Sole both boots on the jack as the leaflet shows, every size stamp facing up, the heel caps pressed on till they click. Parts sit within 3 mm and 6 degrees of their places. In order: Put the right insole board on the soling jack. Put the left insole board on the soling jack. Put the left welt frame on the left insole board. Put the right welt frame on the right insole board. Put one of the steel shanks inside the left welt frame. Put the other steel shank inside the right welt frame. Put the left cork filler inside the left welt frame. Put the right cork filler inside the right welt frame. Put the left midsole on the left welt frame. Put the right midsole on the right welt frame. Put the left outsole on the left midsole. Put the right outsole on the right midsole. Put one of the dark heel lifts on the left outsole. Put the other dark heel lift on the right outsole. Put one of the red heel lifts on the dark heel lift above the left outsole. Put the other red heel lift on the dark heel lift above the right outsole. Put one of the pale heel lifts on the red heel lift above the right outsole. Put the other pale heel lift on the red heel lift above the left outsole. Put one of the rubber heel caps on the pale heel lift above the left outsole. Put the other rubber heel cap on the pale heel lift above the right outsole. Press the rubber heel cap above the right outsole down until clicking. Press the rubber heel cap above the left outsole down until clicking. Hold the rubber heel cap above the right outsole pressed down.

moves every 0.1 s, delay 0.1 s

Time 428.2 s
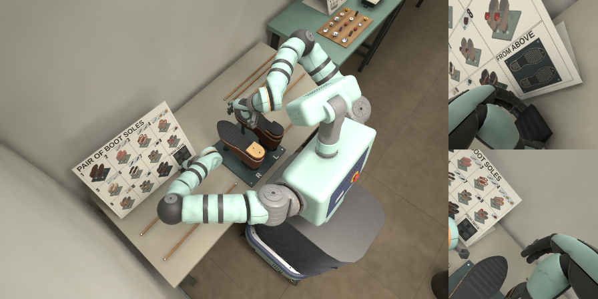C562 R512707394500600500425500566071t512497604i518581605m503581605e566668444 L462782376500600500599500486046t513490604i518431605m503430605e460706310

L496485492500495500500
L493479485500491500500
L490472479500487500500
L488466475500485500500
L486462472499483500500
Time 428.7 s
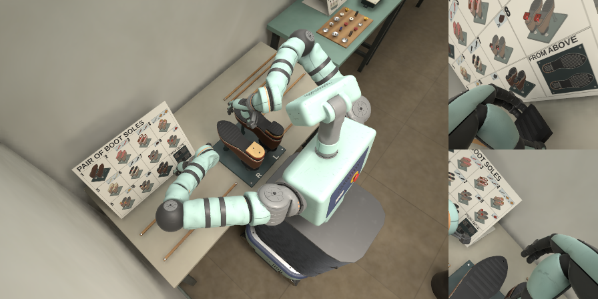C562 R512707394500600500425500566071t512497604i518581605m503581605e566668444 L457769366500600501600500505046t513490604i518431605m503430605e462697300

L485461471499482500500
L484461472500482501500
L485461472499482501500
L485461471499482500500
L484461471499482500500
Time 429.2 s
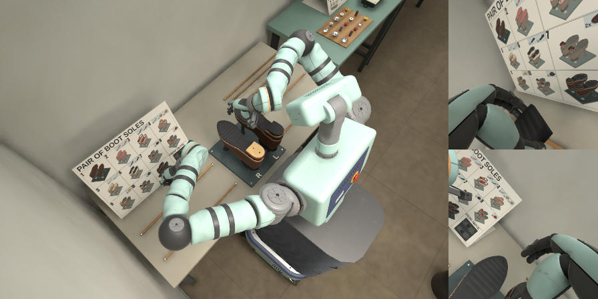C562 R512707394500600500425500566071t512497604i518581605m503581605e566668444 L448749350500600501593500538046t513490604i518431605m503430605e469687286

L484460471499483500500
L484460471499483500500
L485462472499482500500
L487467476499484501500
L488471479499487501500e507488496
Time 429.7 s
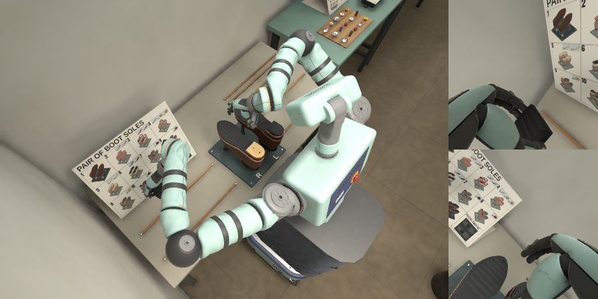C562 R512707394500600500425500566071t512497604i518581605m503581605e566668444 L439729335500600501576499565046t513490604i518431605m503430605e475683278

L491477483499490500500e508483499
L495482488500492500500e506486500
L498489494e503493501
L500495498499499501500
hold
